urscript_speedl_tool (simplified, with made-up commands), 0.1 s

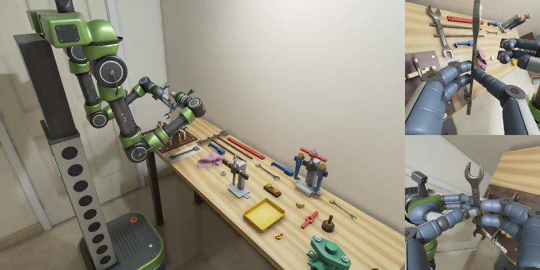R -143 541 1322, -25 44 86, 71 69 -14, 23, tips 0 -21 130, 12 19 130, -12 19 130. L -175 580 1351, 75 58 -32, 10 -58 -81, 0, tips 0 8 144, 12 -7 146, -12 -7 147. Base. Camera 1679, -1 50 87, 100 2 0

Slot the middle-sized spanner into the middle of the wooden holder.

right: speedl(in_tool([0.000, -0.012, 0.014, 0.00, 0.00, 0.00]), a=5)
right: rq_move(209)
right: set_thumb([0.000, 0.000, 0.000])
right: set_index([0.000, 0.000, 0.000])
right: set_middle([0.000, 0.000, 0.000])
left: speedl(in_tool([-0.001, -0.011, -0.014, 0.00, 0.00, 0.00]), a=5)
left: rq_move(255)
left: set_thumb([0.000, 0.000, 0.000])
left: set_index([0.000, 0.000, 0.000])
left: set_middle([0.000, 0.000, 0.000])
set_base([-0.002, -0.012, 0.00])
